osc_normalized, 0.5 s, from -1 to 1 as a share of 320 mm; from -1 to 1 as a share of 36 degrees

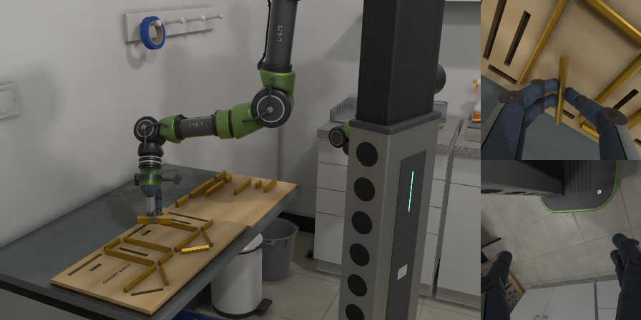R 71 -221 804, -28 0 -96, 96 0 -28, 126, tips 0 -75 146, 12 74 147, -12 74 147. L 331 459 874, 8 -8 -99, -74 66 -12, 3, tips 0 11 144, 12 -10 146, -12 -10 146. Base. Camera -803 1182 1484, 70 -64 -32, -68 -73 -1

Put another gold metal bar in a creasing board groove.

[0.000, 0.000, 0.000, 0.000, 0.000, 0.000, -1.00, 0.000, 0.000, 0.000, 0.000, 0.000, 0.000, 0.000, 0.000, 0.000, -0.107, 0.229, -0.029, 0.005, 0.003, -0.563, 1.00, 0.000, 0.000, 0.000, 0.000, 0.000, 0.000, 0.000, 0.000, 0.000, 0.000, 0.000, 0.000]
